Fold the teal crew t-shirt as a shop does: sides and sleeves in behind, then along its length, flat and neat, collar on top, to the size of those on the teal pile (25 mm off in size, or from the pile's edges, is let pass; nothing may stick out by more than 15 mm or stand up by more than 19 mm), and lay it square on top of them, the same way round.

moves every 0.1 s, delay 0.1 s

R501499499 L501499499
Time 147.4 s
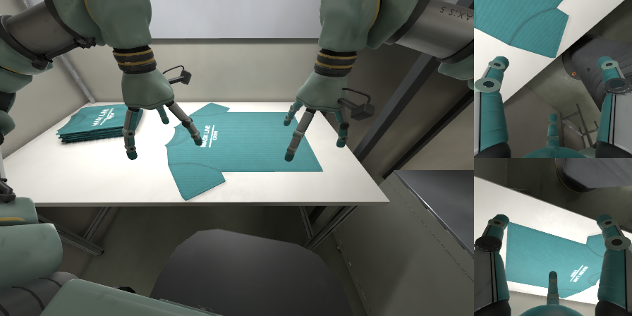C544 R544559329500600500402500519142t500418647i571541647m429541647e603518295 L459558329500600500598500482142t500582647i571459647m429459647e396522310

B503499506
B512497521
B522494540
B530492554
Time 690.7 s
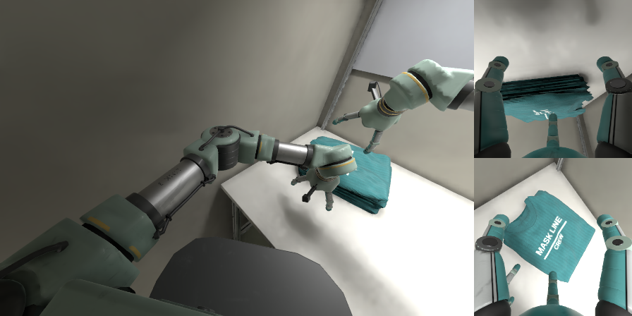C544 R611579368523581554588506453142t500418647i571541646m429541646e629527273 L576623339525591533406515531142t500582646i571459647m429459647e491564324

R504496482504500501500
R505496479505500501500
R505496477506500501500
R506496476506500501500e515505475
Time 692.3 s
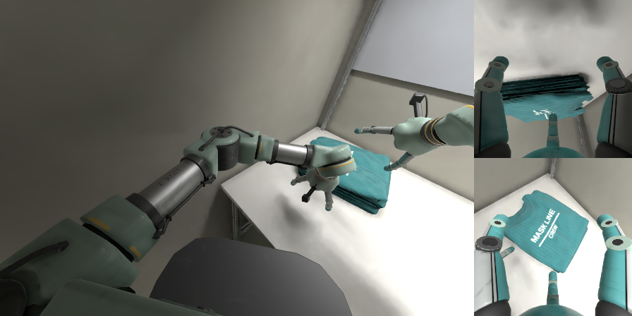C544 R617577348520570568588518455142t500418647i571541646m429541646e642535248 L576623339525591533406515530142t500582646i571459647m429459647e491564325

R498501498499501501500t500503500i498499500m502499500 L497498497499500501500i499500500
R496504497497503502500t500506502i492495503m508496503 L496498495498500501500
R494507496496504503500t500502500i497498500m503499500 L494499493497500502500
R493508496495505503500t500504501i494496502m507496502 L492499492497500503500
R492510496494506504500t500515503i480489504m520488504 L490499491496500504500
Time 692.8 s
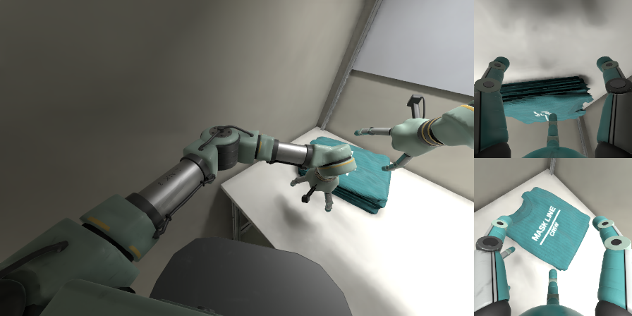C544 R616579347521574564585519450134t500424648i565537648m436537648e642534249 L575623337523593530406514530142t500581646i570459647m429459647e491564325

R491511495493506505500t500502499i498499499m502499499 L490499490495500504500
R490512495492507505500t500499498m498501498 L489499489494500504500
R490513494492508506500t500496497i506504496m494504496 L489499488494500504500
R489514494491508506500t500502499i501501498m499501498 L488499487494500505500
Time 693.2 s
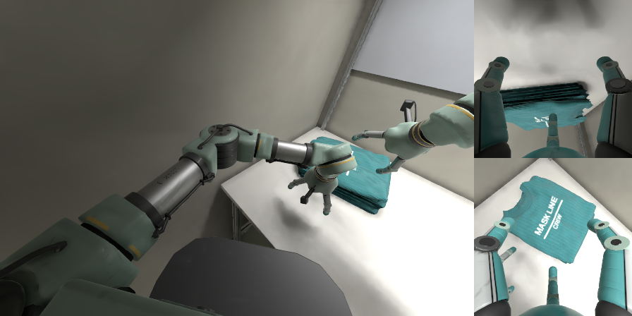C544 R613584345521581555579519442127t500427647i561535647m439535647e640533253 L571624333519595524405511529142t500581646i570459647m429459647e490563325

R488516494491509507500t500506499i498499499m502499499 L488499487494500505500
R488517494490509507500t500507500i497498500m504498500 L488499487493500505500
R487518494490509507500i496498500m504498500 L488499486493500505500
R487518493489510507500i496498500m504498500 L488499487493500505500
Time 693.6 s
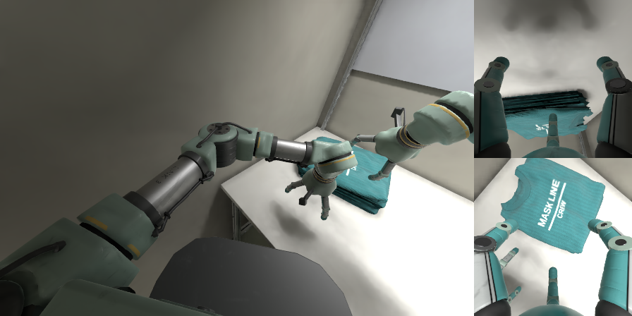C544 R610591343519588544571518432117t500434647i558533647m443533647e638533258 L568624329513598516404508529142t500581646i570459647m429459647e490562326

R487518493489510507500t500505500i496498500m504497500 L488499487494500505500
R487519493489510507500t500502500i496497500m504497500 L488499488494500505500
R487518493490510507500t500505500i496497500m504497500 L489499488494501505500
R487519493490510508500t500502500i496497500m504498500 L490500489495500504500
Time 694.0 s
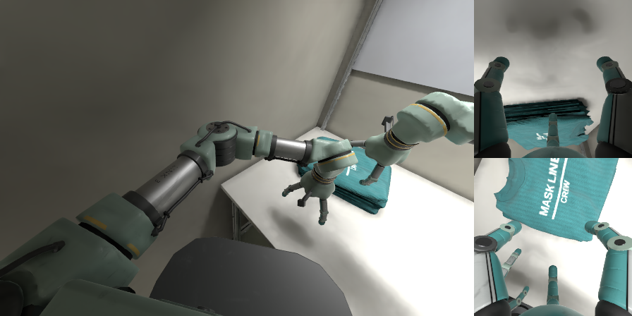C544 R606598340516594530561515422106t500438647i553530647m447530647e636534264 L564624325507599509404504529142t500581646i570459647m429459647e490561326

R488518493490510508500t500506500i496498500m504498500 L491500490495500504500
R488518493490510507500t500507500i496498500m504498500 L492499492496500503500
R488517494490509507500i496498500m504498500e492505516 L493499493497500503500
R488516494490509506500t500506500i496498500m504498500
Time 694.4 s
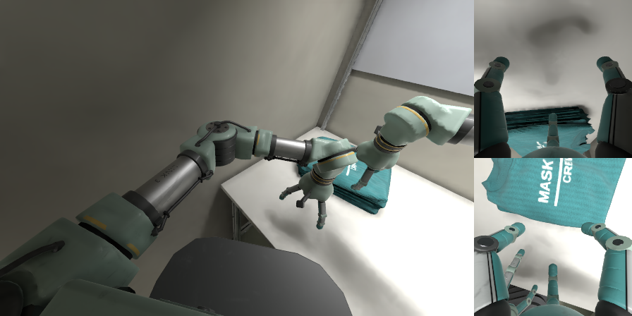C544 R602604338510598517551510414095t500445647i549528647m452528647e634536269 L562624322504600505404502528142t500581646i570459647m429459647e489561326

R490516494491508506500i496498500m504497500
R490514494492508506500t500506500i496497500m504497500
R491514494493507506500t500500499i496497500m504497500
R492512495493506505500t500502500i496497500m504498500
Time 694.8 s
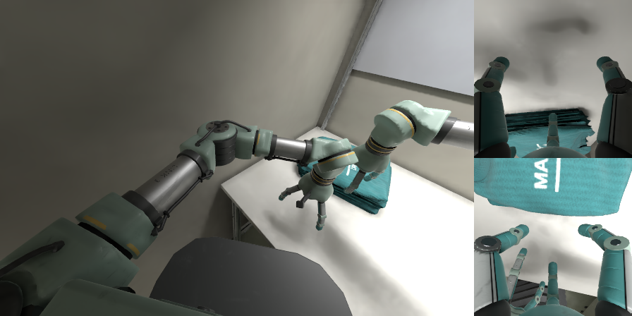C544 R599609336505600508543505410086t500450647i545526647m456525647e632538272 L562624322503600505404502528142t500581646i570459647m429459647e490561326

R492510496494506504500t500507499i490495499m510495499
R493509497494505504500t500516498i482490497m518490497
R494508497496504503500t500503500i496498500m503498500
R497515498497503502500t500495501i506503501m494503501
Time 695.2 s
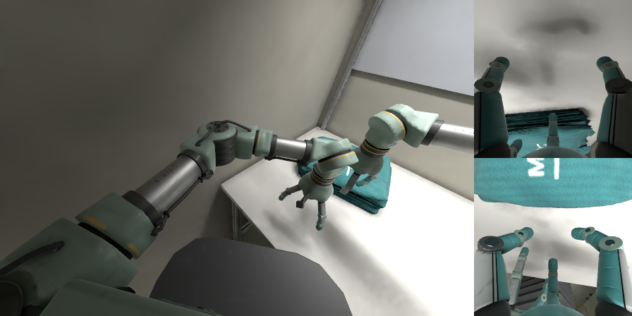C544 R597613335501600501537500407063t500459646i533519646m467519646e631540274 L562624322503600505404502528142t500581646i570459647m429459647e490561326

R499522500
R501527501
R501528502
R501524502m499501500
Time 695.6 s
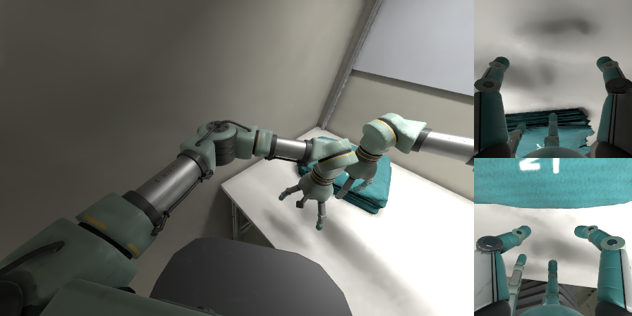C544 R597621336500600499536499407079t500452647i541524647m459523647e631545276 L562624322503600505404502528142t500581646i570459647m429459647e490561326

R501520502
R500514501
R500509500
hold
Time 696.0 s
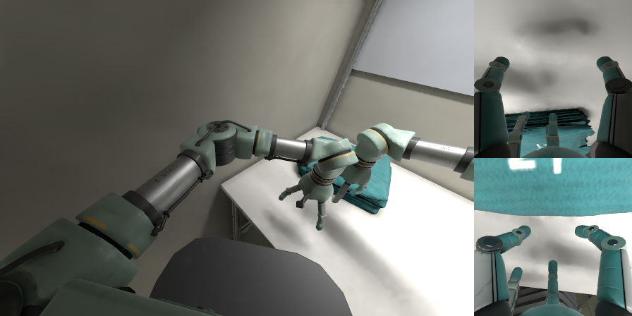C544 R598628336500600500536500407080t500452647i542524647m459524647e630548277 L562624322503600505404502528142t500581646i570459647m429459647e490561326

R499501499
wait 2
R499498500
R501498501
R502499503
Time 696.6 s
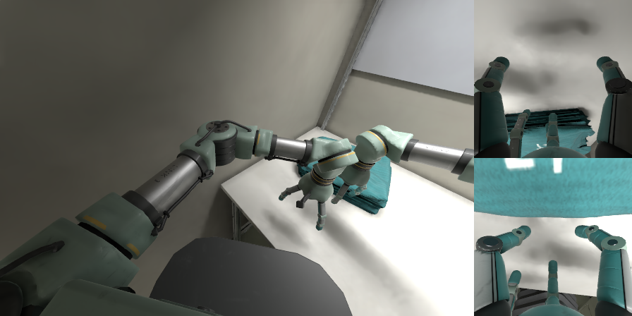C544 R598628337500600500536500407080t500452647i542524647m459524647e630549277 L562624322503600505404502528142t500581646i570459647m429459647e490561326

R502499503
R502499504
R502498504
R503498504
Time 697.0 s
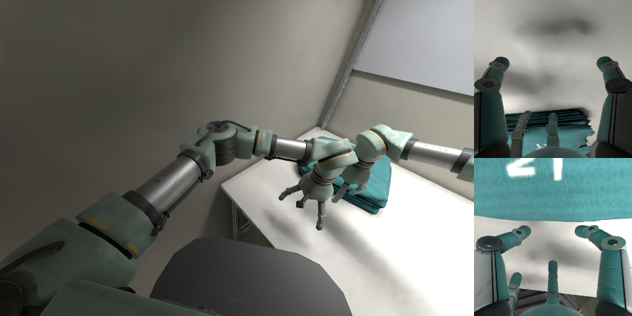C544 R599628338500600500536500407080t500452647i542524647m459524647e630549278 L562624322503600505404502528142t500581646i570459647m429459647e490561326

R502499503
R502499503
R502499503
R503499504
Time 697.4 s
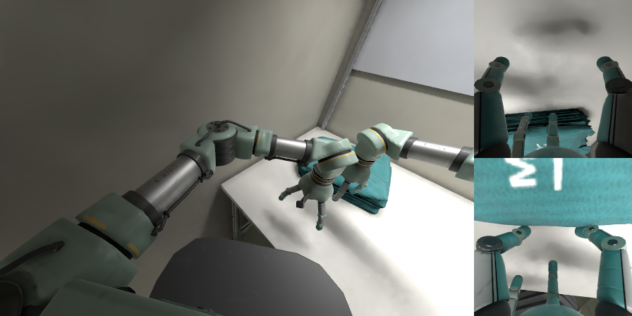C544 R600628339500600500536500407080t500452647i542524647m459524647e629549278 L562624322503600505404502528142t500581646i570459647m429459647e490561326

R503499504501499500500
R502499504
R502498503
R501499502500500500500
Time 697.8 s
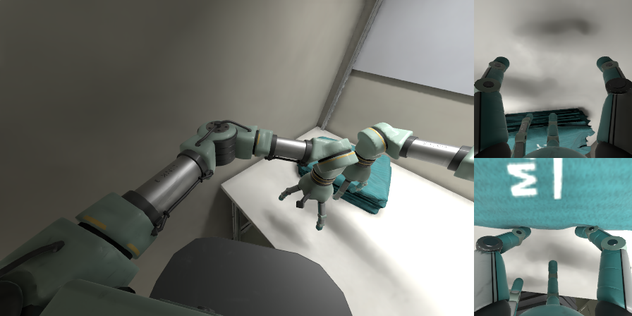C544 R602628341500600500537500407080t500452647i542524647m459524647e629549279 L562624322503600505404502528142t500581646i570459647m429459647e490561326

hold
R499499500
hold
hold
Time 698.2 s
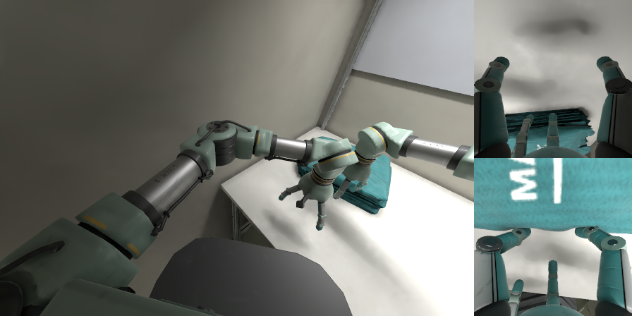C544 R602628342500600500537500407080t500452647i542524647m459524647e629549279 L562624322503600505404502528142t500581646i570459647m429459647e490561326

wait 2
R500498500
R501498501
R501498502
R501498502
R500498500
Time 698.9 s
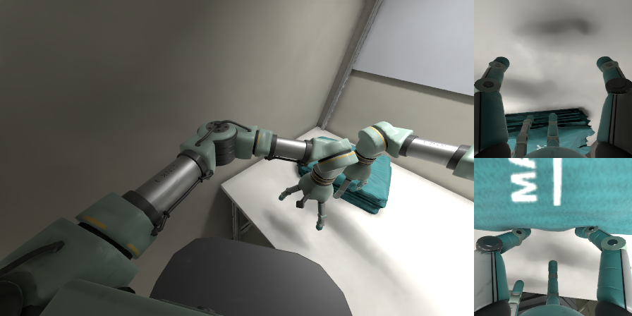C544 R602628342500600500537500407080t500452647i542524647m459524647e629549279 L562624322503600505404502528142t500581646i570459647m429459647e490561326

R498498498
R496498495
R495498494
R494498493
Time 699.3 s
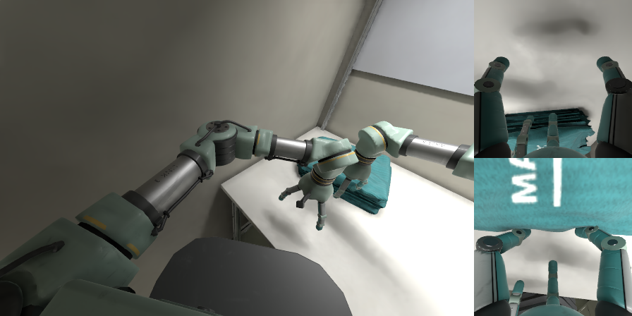C544 R602628342500600500537500407080t500452647i542524647m459524647e629549279 L562624322503600505404502528142t500581646i570459647m429459647e490561326

R494498493
R494498493
R494498493
R495497493
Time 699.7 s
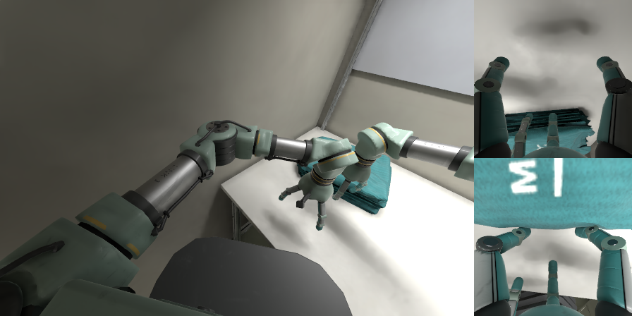C544 R600628340500600500537500407080t500452647i542524647m459524647e630549278 L562624322503600505404502528142t500581646i570459647m429459647e490561326

R494497493
R495498493
R494498494
R495498494
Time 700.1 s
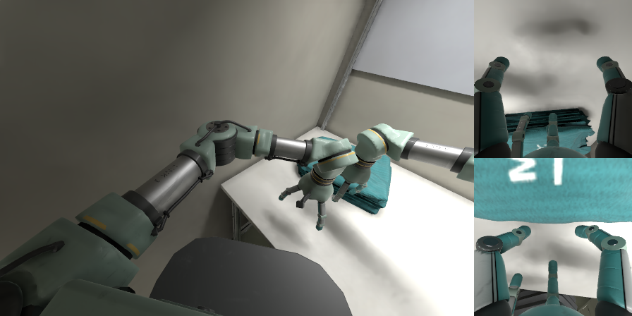C544 R599628338500600500537500407080t500452647i542524647m459524647e630549277 L562624322503600505404502528142t500581646i570459647m429459647e490561326

R495498495
hold
hold
hold
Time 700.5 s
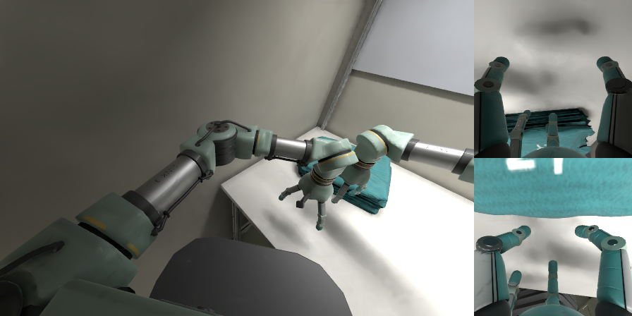C544 R598628337500600500537500407080t500452647i542524647m459524647e630549277 L562624322503600505404502528142t500581646i570459647m429459647e490561326

hold
R500498498
R502498497
R504498496
R505499495
R505499495
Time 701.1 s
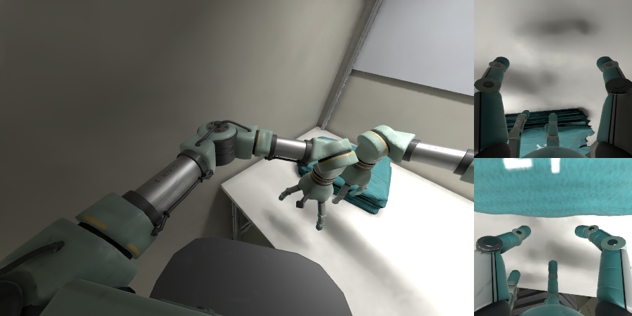C544 R599628336500600500537500407080t500452647i542524647m459524647e631549276 L562624322503600505404502528142t500581646i570459647m429459647e490561326

R505499495
R505498495
R505498496
R505498496
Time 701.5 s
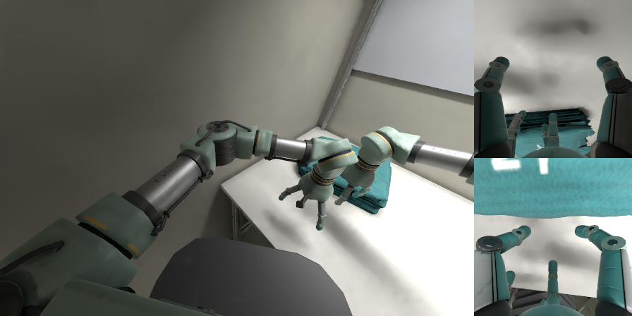C544 R601628335500600500537500407080t500452647i542524647m459524647e632549274 L562624322503600505404502528142t500581646i570459647m429459647e490561326

R506499496
R506499495
R506499495
R505498495
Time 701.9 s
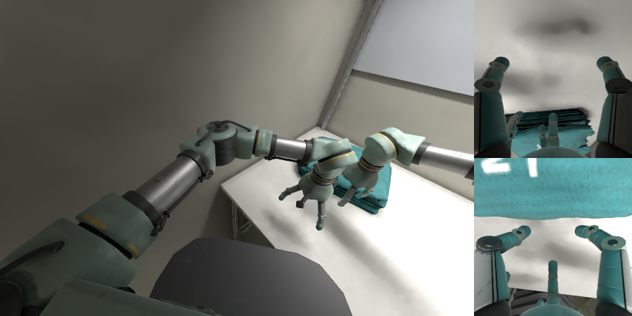C544 R604628333500600500537500407080t500452647i542524647m459524647e634549272 L562624322503600505404502528142t500581646i570459647m429459647e490561326

R505498497
R504498500
R503498502
R503499504
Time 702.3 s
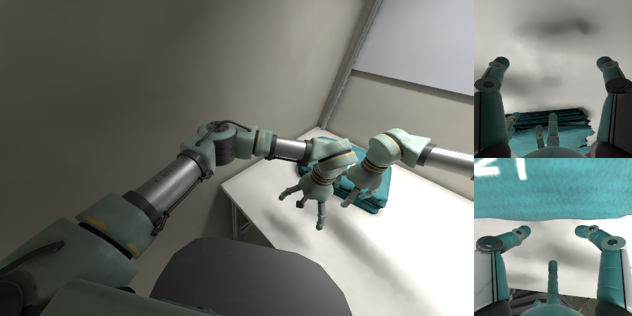C544 R605628333500600500537500407080t500452647i542524647m459524647e634549272 L561624322503600505404502528142t500581646i570459647m429459647e490561326

R503499504
R503499504
R502498504
R502498504
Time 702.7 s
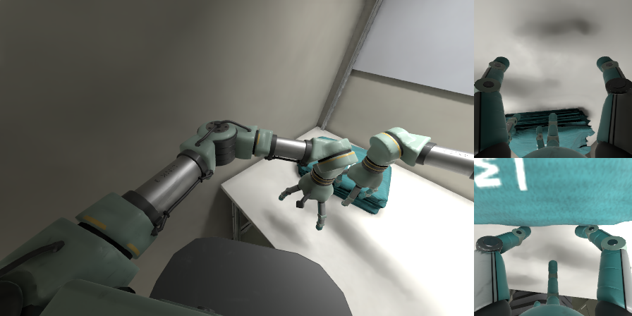C544 R607628335500600500537500407080t500452647i542524647m459524647e634549272 L561624322503600505404502528142t500581646i570459647m429459647e490561326

R503498504
R503498504
R503498504
R503498504
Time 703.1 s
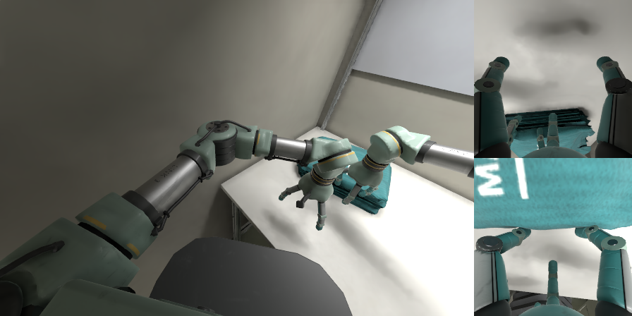C544 R608628336500600500537500407080t500452647i542524647m459524647e633549273 L561624322503600505404502528142t500581646i570459647m429459647e490561326

R503498504
R503498504
R502498503
hold
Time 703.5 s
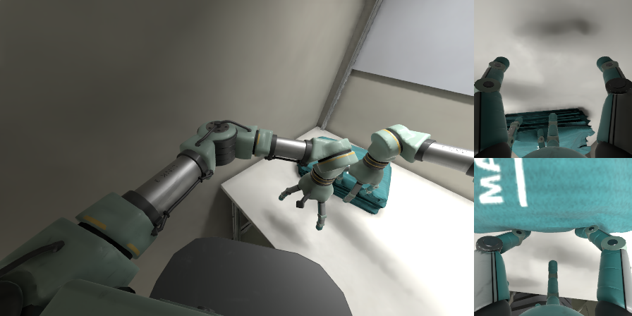C544 R609628338500600500537500407080t500452647i542524647m459524647e632549274 L561624322503600505404502528142t500581646i570459647m429459647e490561326

R499499499
R497499497
R495499495
R494498494
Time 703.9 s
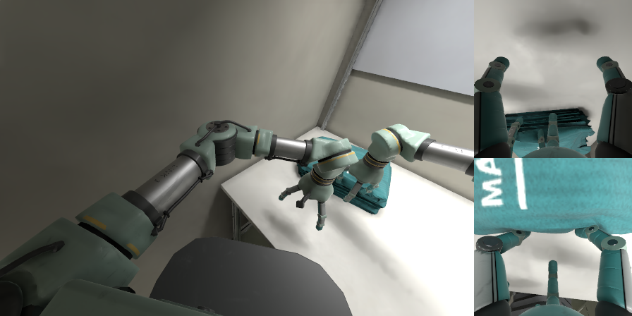C544 R609628338500600500537500407080t500452647i542524647m459524647e633549274 L561624322503600505404502528142t500581646i570459647m429459647e490561326

R494498493
R494497493
R495498493
R494498493
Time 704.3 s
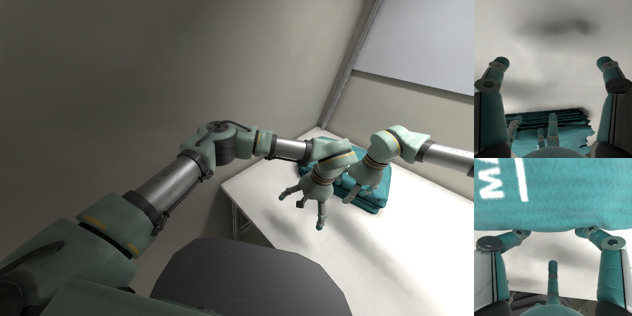C544 R608628336500600500537500407080t500452647i542524647m459524647e633549273 L561624322503600505404502528142t500581646i570459647m429459647e490561326

R494498493
R494498493
R494498493
R494498493
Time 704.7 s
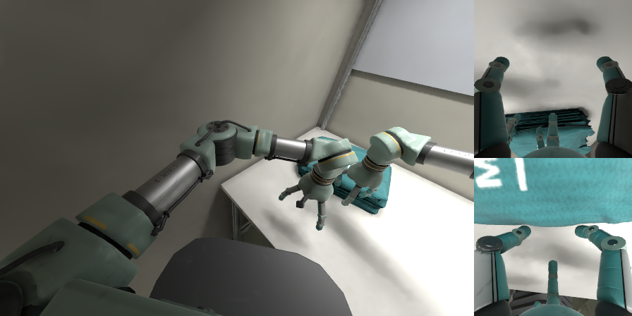C544 R606628334500600500537500407080t500452647i542524647m459524647e634549272 L561624322503600505404502528142t500581646i570459647m429459647e490561326

R494498493
R494498494
R496498495
hold
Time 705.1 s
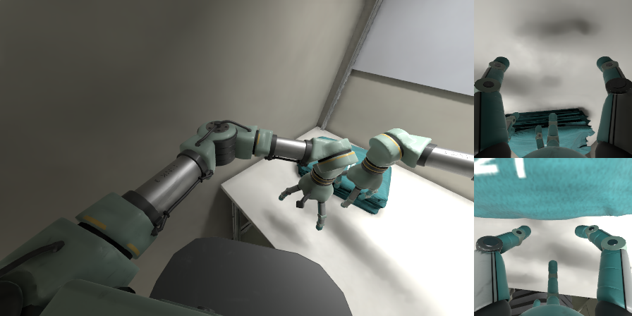C544 R604628332500600500537500407080t500452647i542524647m459524647e634549271 L561624322503600505404502528142t500581646i570459647m429459647e490561326

hold
hold
R498495498
R497490497
R496482496
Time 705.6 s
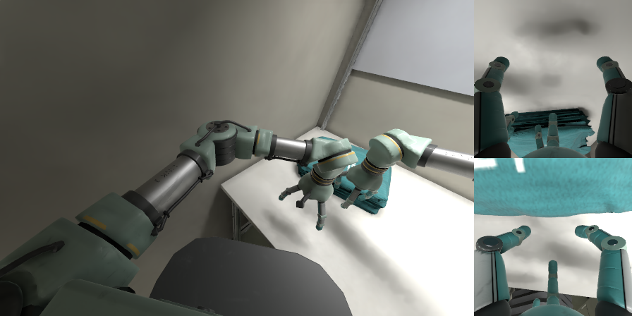C544 R604627332500600500537500407080t500452647i542524647m459524647e634549270 L561624322503600505404502528142t500581646i570459647m429459647e490561326

R496474495
R496467496
R498463498t500497500i502502500m497502500
R499469500501499499500
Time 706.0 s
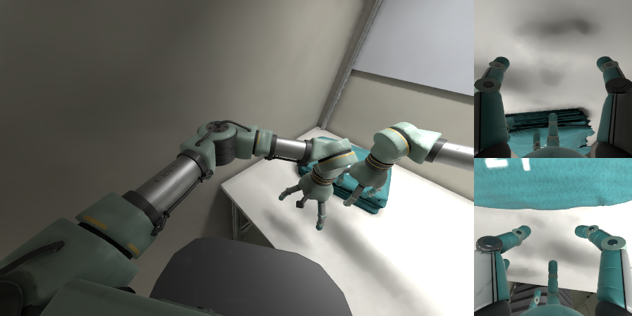C544 R603618331500600500537500407081t500451647i542524647m458524647e635544269 L561624322503600505404502528142t500581646i570459647m429459647e490561326

R501478502502498497500t500496500i503502500m497502500e498486500
R502485503504496496500t500496500i504502500m497502500
R503487504506494495500t500496500i504502500m497502500
R503485504507493495500t500496500i504502500m496502500
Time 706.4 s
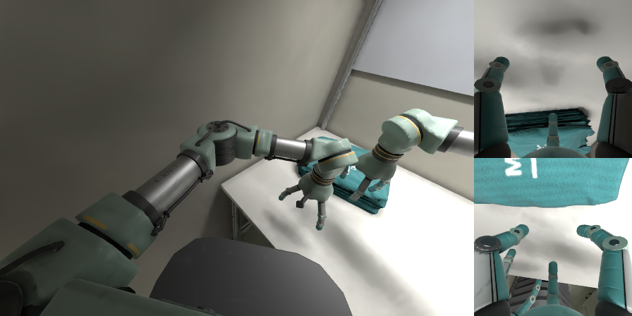C544 R604611332503600504540503408090t500447647i546526647m455526647e635540268 L561624322503600505404502528142t500581646i570459647m429459647e490561326

R504484504507493495500t500497500i504502500m496502500
R504482505508492494500t500495500i505503500m495503500
R505481506509492494500i503502500
R506480507510491493500t500495500i505503500m495503500
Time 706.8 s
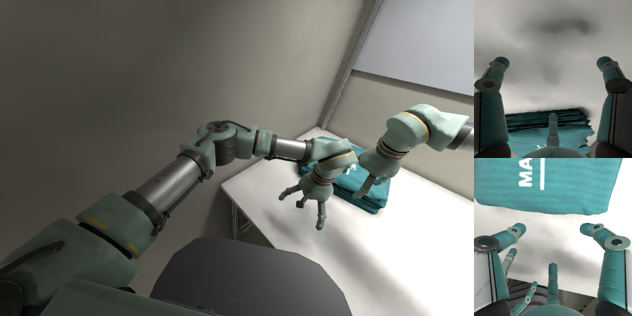C544 R606607334508599512547507412099t500442647i550529647m450529647e636537265 L561624322503600505404502528142t500581646i570459647m429459647e490561326

R507478508511491493500i503502500m497502500
R506477508511490492500t500495500i505503500m495503500
R506476508511490492500t500497500i502501500m498501500
R507476507511489491500t500494500i505503500m495503500
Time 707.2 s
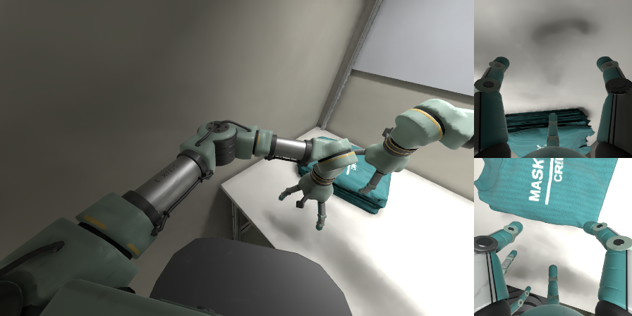C544 R609599337515595527559514420111t500437647i555532647m445532647e637535262 L561624322503600505404502528142t500581646i570459647m429459647e490561326

R507476508512489492500t500497500i502501500m498501500
R507476508512489492500t500494500i506503500m494503500
R507476508512490492500t500498500i503501500m497501500
R507477508511490492500t500494500i506503500m494503500
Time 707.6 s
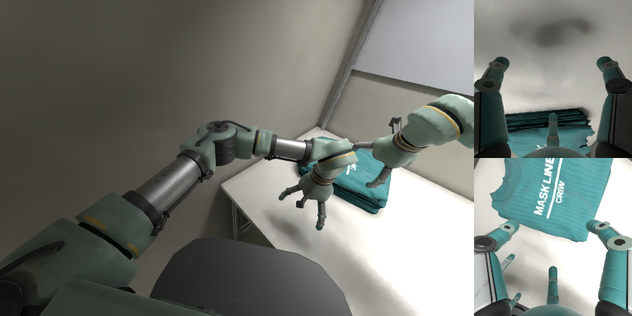C544 R612593340518590540568518429120t500432647i559534647m441534647e639534257 L562624322503600505404502528142t500581646i570459647m429459647e490561326

R507478507511490492500t500497500i502502500m498502500
R507479507510490492500t500494500i506504500m494504500
R506479507510491492500t500498500i502502500m498502500
R506481506509491493500t500494500i506503500m494503500
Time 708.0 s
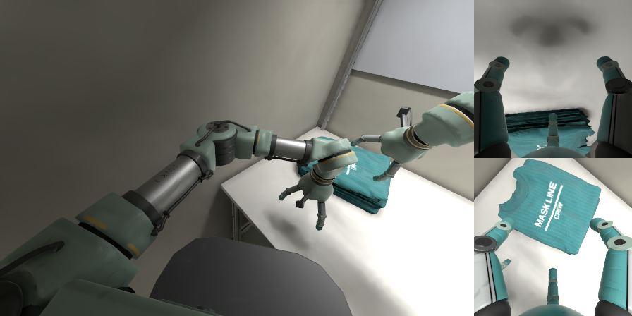C544 R614586344521582553578519440132t500426647i564537647m436537647e640534253 L561624322503600505404502528142t500581646i570459647m429459647e490561326

R505482506509492494500t500497500i502501500m498501500
R505484505508493495500t500494500i505503500m495503500
R504485504507494495500t500497500i502501500m498501500
R503487504506494496500t500497500i503502500m497502500
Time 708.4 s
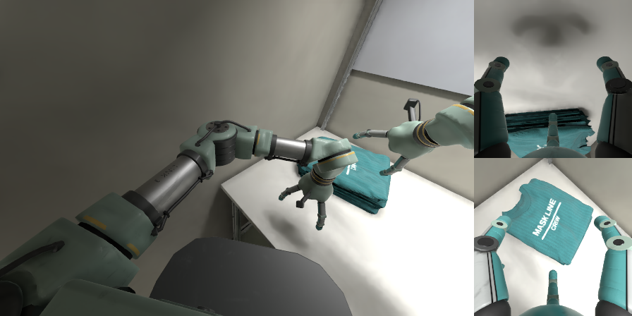C544 R617580346521574563584519450142t500420647i570540647m430540647e642535249 L561624322503600505404502528142t500581646i570459647m429459647e489561326

R502489503505495496500
R501492502
hold
hold
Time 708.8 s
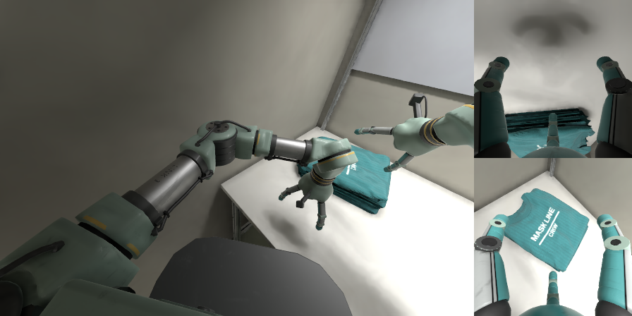C544 R618577348521571567587518454142t500418647i571541647m429541647e642535248 L561624322503600505404502528142t500581646i570459647m429459647e489561326

R499498499501500500500
hold
hold
hold
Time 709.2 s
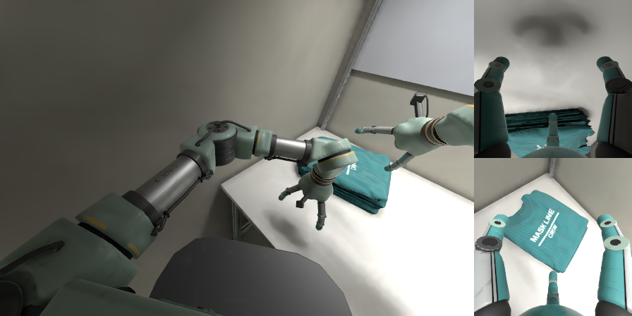C544 R618577348520571568587518455142t500418647i571541647m429541647e642536248 L561624322503600505404502528142t500581646i570459647m429459647e489561326

R498496499e499495502 L499497499
R498491499e499490502 L499491499e501494499
R498483499e499482502 L499483499e501486499
R498475499e499476502 L499474499e501477499
R498467499e499472502 L498467499e501471500
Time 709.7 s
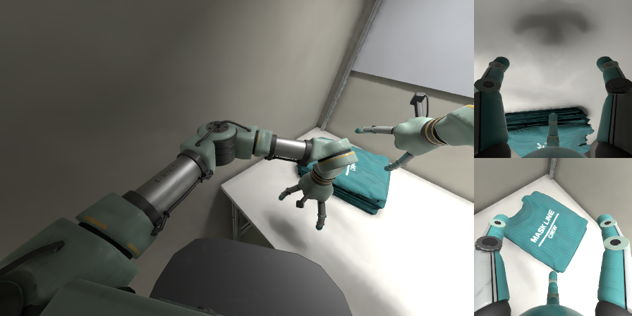C544 R618577348520571568587518455142t500418647i571541647m429541647e642534247 L561624322503600504404502528142t500581646i570459647m429459647e489560326

R499466499e499472502 L498467499e501470500
R499469499e500474502 L498470499e501473499
R499471499e500474502 L499472499e502474499
R499471499e500473502 L499472499e502473499
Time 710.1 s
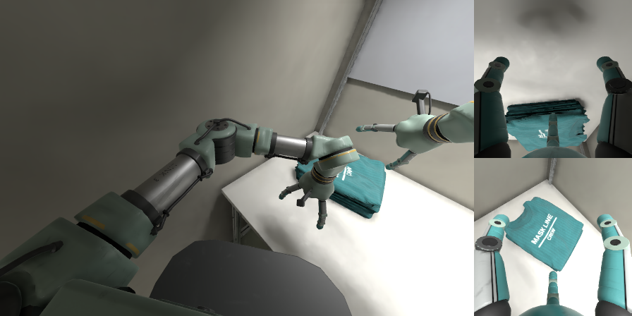C544 R618575348520571568587518455142t500418647i571541647m429541647e642534248 L561623322503600505404502528142t500581646i570459647m429459647e489560326

R499470499e500471502 L499470499e502472499
R498470498e500471502 L499470499e501471499
R498471498e500471502 L499471499e501472499
R498476499e500474502 L498476499e502476499
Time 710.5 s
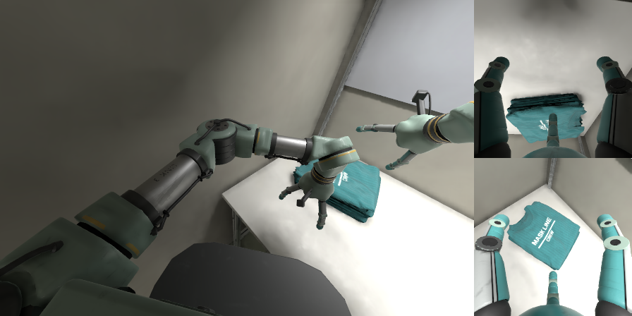C544 R618575348520571568587518455142t500418647i571541647m429541647e642534247 L561623322503600505404502528142t500581646i570459647m429459647e489560326

R499484499e500482502 L498484498e502485499
Le501493499
hold
hold
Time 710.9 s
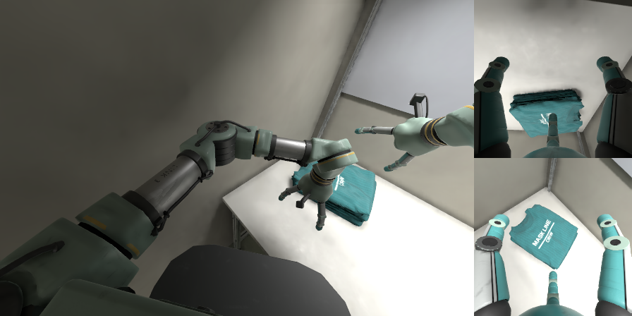C544 R618577348520571568587518455142t500418647i571541647m429541647e642535247 L561625322503600505404502528142t500581646i570459647m429459647e489561326

hold
hold
hold
R498497499
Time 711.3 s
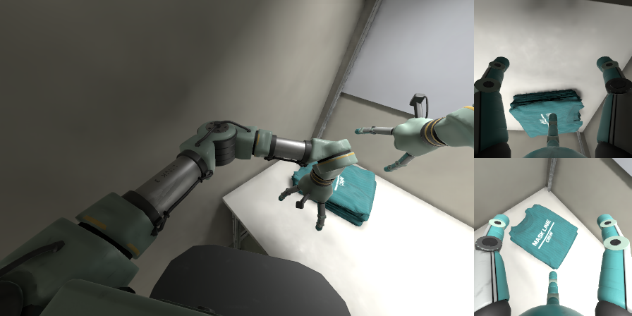C544 R618577348520571568587518455142t500418647i571541647m429541647e642535247 L561624322503600505404502528142t500581646i570459647m429459647e489561326

hold
hold
hold
hold
